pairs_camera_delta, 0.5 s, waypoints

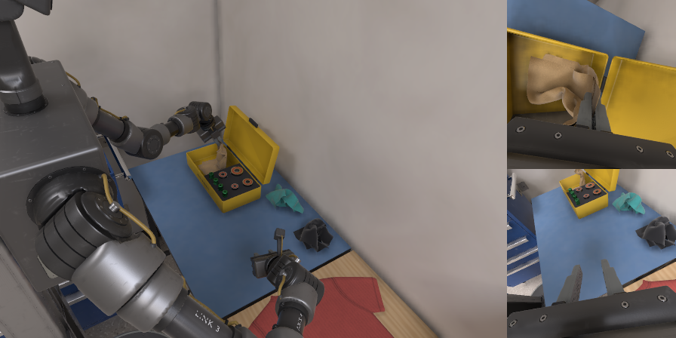R 31 251 1071, -23 0 97, 96 -16 23, 33. L -147 -112 1591, 30 54 78, 80 -59 11, 2. Base. Camera 1072, 3 -76 -65

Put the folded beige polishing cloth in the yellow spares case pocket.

R: position x=+0 y=+0 z=+0 | L: position x=+5 y=+2 z=+6 rotation rx=+0.1 ry=+0.0 rz=-0.1 grip=+3 | base forward=+0 left=+0 turn_left=+0.0
